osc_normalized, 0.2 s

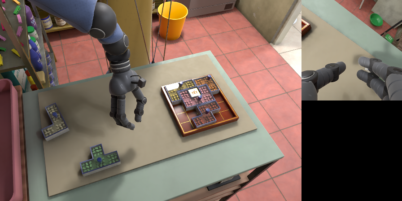R 765 -241 127, 54 2 -84, 45 -85 27, 24, tips 0 -24 177, 15 23 178, -15 22 178. Base. Camera 1166 -351 828, -53 23 -81, 34 94 4

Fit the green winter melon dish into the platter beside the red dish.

[0.137, -0.241, -0.002, -0.001, 0.016, -0.036, 0.69, 0.000, 0.000, 0.000, 0.000, 0.000, 0.000, 0.000, 0.000, 0.000, 0.000, 0.000, 0.000]
